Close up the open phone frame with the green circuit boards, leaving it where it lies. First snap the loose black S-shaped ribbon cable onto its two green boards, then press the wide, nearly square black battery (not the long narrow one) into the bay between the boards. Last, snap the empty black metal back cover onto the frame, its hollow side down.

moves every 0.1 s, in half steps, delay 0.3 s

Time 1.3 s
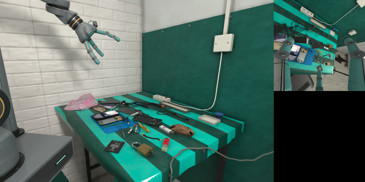C513 R458494425567571523544488411142t500418647i571541647m429541647e399431336

R501498498
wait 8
R503502495t500501500i499500500m501500500
R516514488502504504500t500512500i490494500m510494500
R532530477505508507500
R555552464509514512500t500510499i491495499m509495499
R571570453512518516500t500507499i491495499m509495499
R583582446515522518500t500506500i490495500m510495500
R589586440517524519500t500506500i490494500m510494500
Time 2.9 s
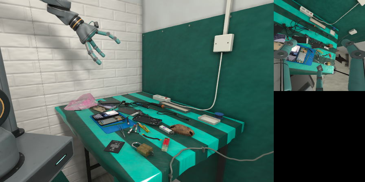C513 R460496424566572522542489410128t500428647i563536647m437536647e399431336

R592588439516524521500t500506500i489494500m511494500
R593590438516524521500t500507500i490494500m510494500
R593592438516524521500t500508500i490494500m510494500
R593590438516526521500t500508500i490494496m510494496
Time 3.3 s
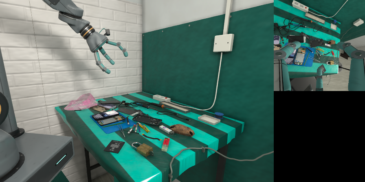C513 R472508416562576521533499406107t500436647i552530647m448530647e402431337

R591590437516526521500t500509500i490494492m510494492
R593590438517524519500t500509500i488493487m512493487
R593592438515524518500t500510498i489494490m511494490
R593590438515524518500t500512493i490494494m510494494
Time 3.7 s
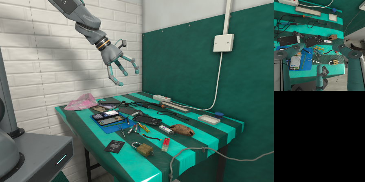C513 R487523407555581520520511403082t500445646i540523646m460523646e409432342

R592588439514524520500t500512490i491495498m509495498
R589584440515524518500t500512489i489493499m511493499
R578572448514520515500t500510492i493496499m507496499
R561558457512516511500t500508496i495497500m505497500
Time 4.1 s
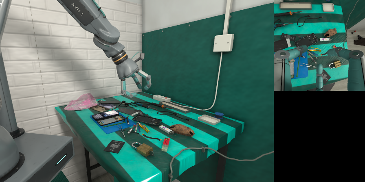C513 R501538398549585520505520402052t500458644i526515634m474515634e422436347

R539536472t500506499i497498500m503498500
R518518485502506504500t500505500
Rt500505500
Rt500507500
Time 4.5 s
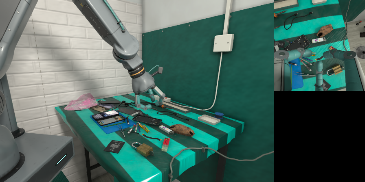C513 R512549390543588521493527404029t500471633i517510633m483510633e436441349

Rt500506500
Rt500505500
Rt500502498i495498497m505498497
Rt500500499i499500500m501500500
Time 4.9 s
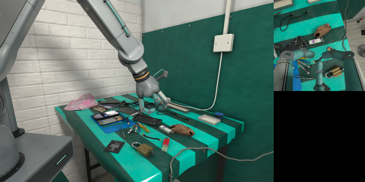C513 R516553388542588521489528405020t500479633i514508633m486508633e439443349

R499496497t500501500
Ri502501501m498501501
hold
hold
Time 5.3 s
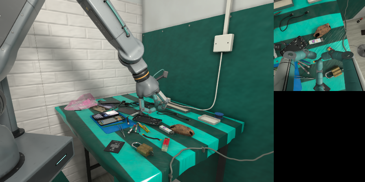C513 R516553388542588521488528405014t500483632i512507632m488507632e439443349

R496502500496494502500
R492508502494486506500
R485516506490476510500
R483522506486468513500
R479526509482464515500
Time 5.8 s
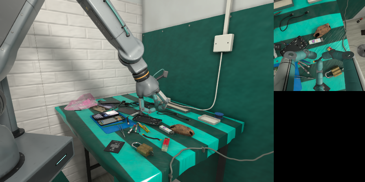C513 R516553388542588521489528405016t500484632i514508632m486508632e439443349

R479528509481460517500
R478530510481460517500
R478530510481458517500
R478530510480458519500
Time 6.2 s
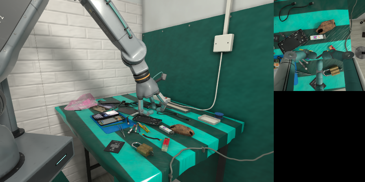C513 R514556389534592521500522402016t500484632i514508632m486508632e442444350

R478528510480460519500
R478530510478460518500
R478530510479460516500
R478530510481460517500
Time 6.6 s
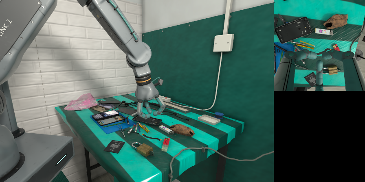C513 R509561391520597516523511403016t500484632i514508632m486508632e446447353

R479528509482460515500
R482522508485466514500
R485518506487474511500
R489510503492484507500
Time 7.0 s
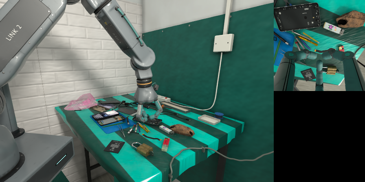C513 R506566392508599508543504410016t500484632i514508632m486508632e450451358

hold
hold
hold
hold
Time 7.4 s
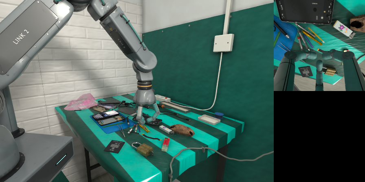C513 R503570393501600501556500417016t500484632i514508632m486508632e452455362

R498514495
R496532491
R494550487
R494558487
R494556490
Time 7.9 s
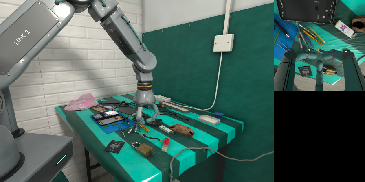C513 R503571393500600500558500418016t500484632i514508632m486508632e453455362

R497546494
R498534496
R499522497
R499512497
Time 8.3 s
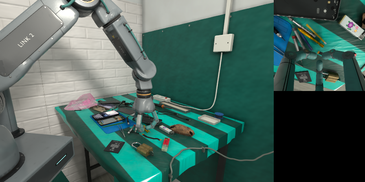C513 R502579392500600500558500418016t500484632i514508632m486508632e456459363

hold
hold
hold
Rt500505500i496498500m504498500
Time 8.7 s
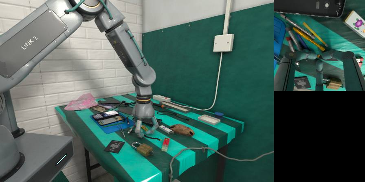C513 R502584391500600500557500418016t500484632i514508632m486508632e458461365

hold
Rt500505500i496498500m504498500
Rt500504500i500499500m500499500
Rt500499500i499499499m501499499
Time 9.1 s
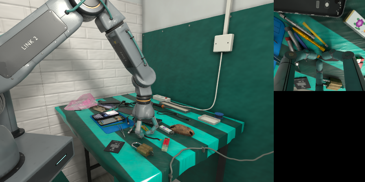C513 R502584391500600500557500418014t500485632i513508632m487508632e458461365

Rt500501499i496498498m503498498
hold
Rt500501499
Ri497499498
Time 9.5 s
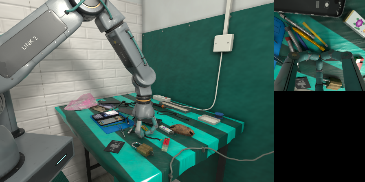C513 R502584391500600500558500418009t500490633i512506633m488506633e458461365

hold
hold
R498492499
R498482499
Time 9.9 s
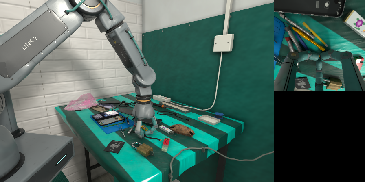C513 R502584391500600500558500418009t500489632i512506633m488506633e458461365

R498470499501494498500m504499498
R496460500503488495500
R489450503506480490500
R481442505509472484500
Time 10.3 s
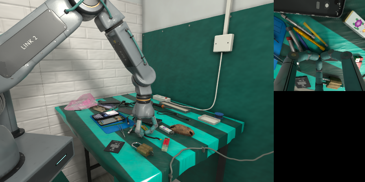C513 R502583391500600500558500418009t500489632i512506633m488506633e458461364

R474444509512466479500
R468448512512464475500
R463456513513462473500
R459460516511462472500
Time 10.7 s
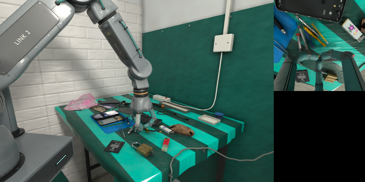C513 R500575392506600504567499425009t500489632i512506633m488506633e453455362

R453466517510462474500
R451468521509460475500
R447472525505458480500
R443476527503454483500
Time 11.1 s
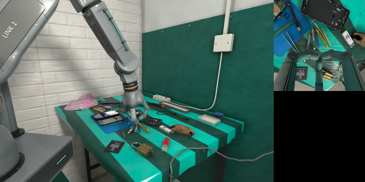C513 R495568395519597513580492440009t500489632i512506633m488506633e443447359

R439482530498454487500
R438486529496452491500
R437490531493452492500
R437492531492452493500
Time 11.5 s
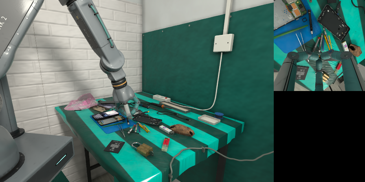C513 R487564399526594521590484460009t500489632i512506633m488506633e434443357

R437496531492452493500
R437502531491454495500
R438506532489454499500
R440510533487454499500
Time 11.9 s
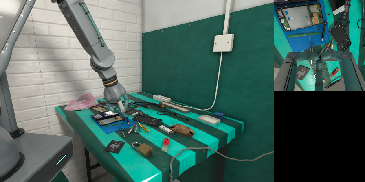C513 R477563404525594524597478485009t500489632i512506633m488506633e428440357

R441512531483454502500
R447516529482454504500
R450520527479456509500
R456524525477460512500
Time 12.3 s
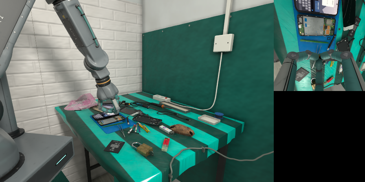C513 R467564409520595524597477511009t500489632i512506633m488506633e425440359

R459528523474460513500
R463532520474462513500
R467540518477460512500
R471548515480462511500
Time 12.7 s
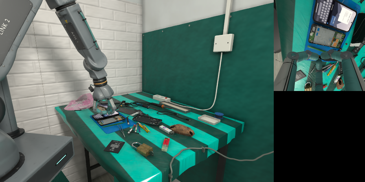C513 R459568414511598516592484536009t500489632i512506633m488506633e424442365

R480550511483466509500
R486544508487472506500
R492530502493480505500
hold
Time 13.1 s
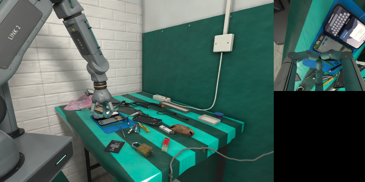C513 R453574417503600504582495556008t500489632i512506633m488506633e427447373

hold
hold
hold
Ri496500498
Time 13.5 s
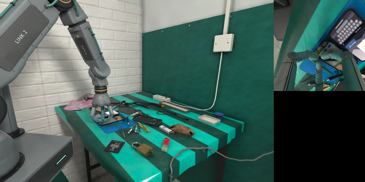C513 R452579417500600500576500565008t500489632i512506633m488506633e429451379

R500498500
R501504503m504499497
R499508506500498500500
R499512506
R498512503
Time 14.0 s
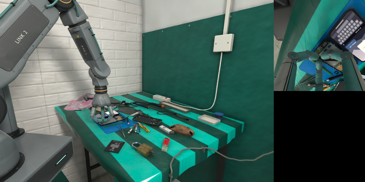C513 R452579417500600500576500565008t500489632i512506633m488506633e429451379

R500508500500498500500
hold
hold
hold
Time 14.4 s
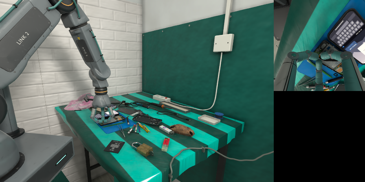C513 R452581418500600500575500566009t500489632i512506633m488506632e429453381

Rt500500501i497499498m503499498
Rt500500501i499500499m501500499
Rt500499500i501501500m499501500
Rt500497499i503502500m497502500
hold
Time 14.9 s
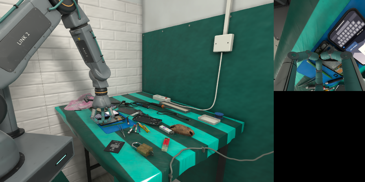C513 R452582418500600500575500566009t500489632i512506633m488506632e430453381

Rt500496500i502501500m499501500
hold
hold
hold
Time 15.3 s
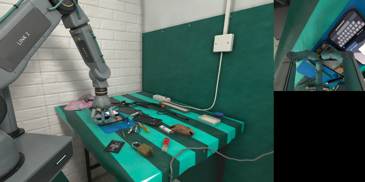C513 R452582418500600500575500566013t500487632i514507632m486507632e430453381

R500484500500498500500
R502472504500494500500m500501500
R508466509500484500500
R514470515500474500500
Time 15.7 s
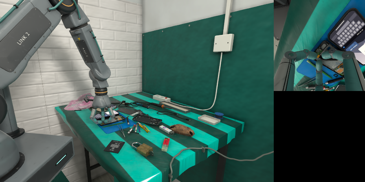C513 R452582418500600500575500566016t500484632i514507633m486507632e430453381

R519476520500464500500
R520478525500458500500
R522478526500456500500
R522478526500456500500
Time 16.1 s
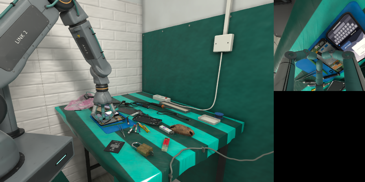C513 R453577420500600500568500573016t500484632i514507633m486508632e429451379

R519482523500462500500
R514486515500470500500
R508490509
hold
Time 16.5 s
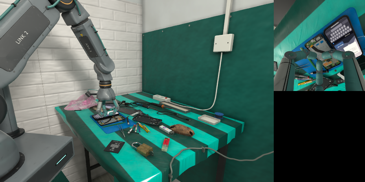C513 R457574424500600500549500587016t500484632i514507633m486508632e429452380

hold
hold
hold
Rt500513506i489495502m510494502
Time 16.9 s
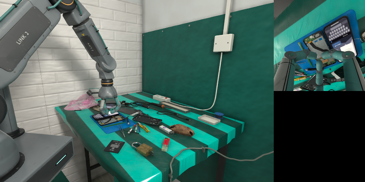C513 R458573426500600500540500592016t500484632i514507633m486508632e430452380

Rt500514506
Rt500511505i489494501m510494501
Rt500503503i492495502m508495502
Rt500501502i495496503m506496503
Ri497498504m504498504
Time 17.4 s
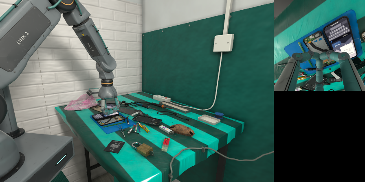C513 R458573426500600500540500592000t500494639i507505636m493505635e430452380

Ri500500504m501500504
Rt500503500i502502505m498502505
Rt500500502
Rt500498503
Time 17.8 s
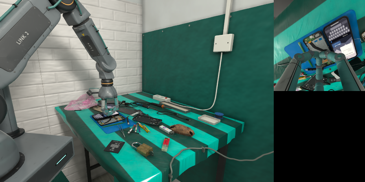C513 R458573426500600500540500592000t500492644i507503642m493503642e430452380

hold
hold
R501512498
R501526498
R501534498
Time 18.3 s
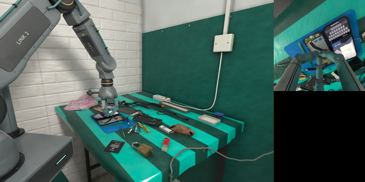C513 R458573426500600500540500592004t500491647i509505647m491505646e430452380

R500532500
R500524500
R500518500
R501514498
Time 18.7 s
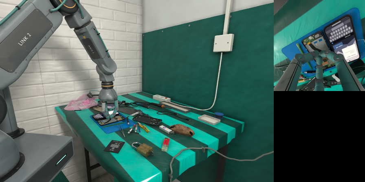C513 R458576426500600499540501592004t500490647i509505647m491505646e431454382

R499514497
hold
Rt500499499i500499500
Rt500497500
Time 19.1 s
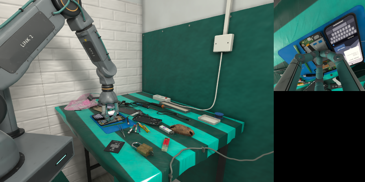C513 R458579426500600500540500592004t500491647i509505647m491505646e432456384

Rt500496501i502499501
Rt500496502i502500502m500500501
Rt500497503i503501503m500501501
R499506497
R499494497
R499480497t500500501i502502501
R499460497i503503500
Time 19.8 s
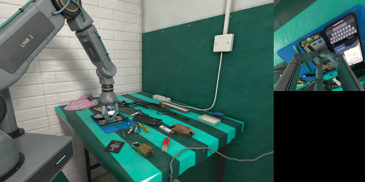C513 R458579426500600500540500592002t500490646i508504646m492504647e432456384

R501444498t500501499
R501452498i500500499
Ri499499500
hold
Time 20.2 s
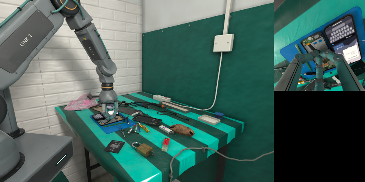C513 R458576426500600500540500592005t500490647i509506647m492505647e431455383

hold
hold
hold
Rt500496501i503501501m497502501
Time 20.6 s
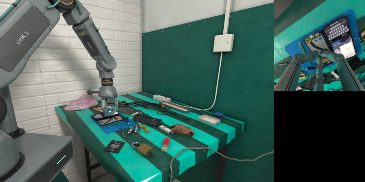C513 R458572426500600500540500592004t500490647i509505647m492505647e430452380

Rt500479506i518510506m482510506
Rt500454506i540523506m460523506
Rt500439500i553531500m446531500
Rt500452495i546527494m454527494
Rt500471493
Rt500488496
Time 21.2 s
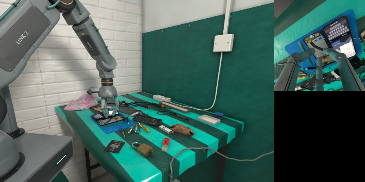C513 R458572426500600500540500592043t500469653i525514652m475514653e430452380

hold
Rm498501499
hold
R500494496503502499500t500513500i490494500m510494500
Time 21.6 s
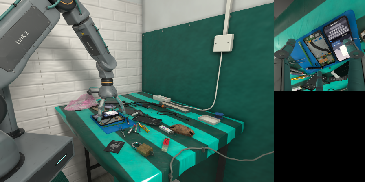C513 R458572426500600500540500592142t500420647i569540647m431540647e430452380

R501486489506508497500t500513500
R502476480513516494500t500511500i491494500m509494500
R504468472518526489500t500506499i491495499m509495499
R506466465524530486500t500505500i491495500m509495500
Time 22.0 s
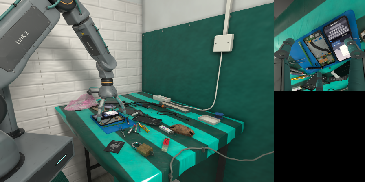C513 R458572426500600500540500591142t500421647i568540647m432540647e430452380

R508468458527534485500t500505500i490495500m509495500
R508472454528534486500t500506500i490494500m510494500
R509474452528536486500t500507500i490494500m510494500
R511478449527538488500t500508500i490494500m510494500
